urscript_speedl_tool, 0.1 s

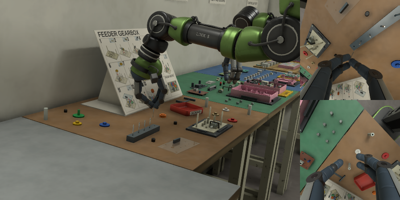R 326 273 1501, 1 100 0, 25 0 -97, 31, tips 0 -25 146, 12 23 147, -12 23 146. L 36 307 1169, 25 93 25, -94 29 -17, 0, tips 0 6 146, 12 -7 147, -12 -5 147. Base. Camera 391, 2 25 97, 100 -9 0

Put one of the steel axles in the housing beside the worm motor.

speedl(in_tool([0.000, 0.000, 0.000, 0.00, 0.00, 0.00]), a=5) # right
rq_move(192) # right
set_thumb([0.000, 0.000, 0.000]) # right
set_index([0.000, 0.000, 0.000]) # right
set_middle([0.000, 0.000, 0.000]) # right
speedl(in_tool([-0.004, 0.005, -0.005, -0.12, -0.19, -0.60]), a=5) # left
rq_move(255) # left
set_thumb([0.000, 0.000, 0.000]) # left
set_index([0.000, 0.000, 0.000]) # left
set_middle([0.000, 0.000, 0.000]) # left
set_base([0.000, 0.000, 0.00])
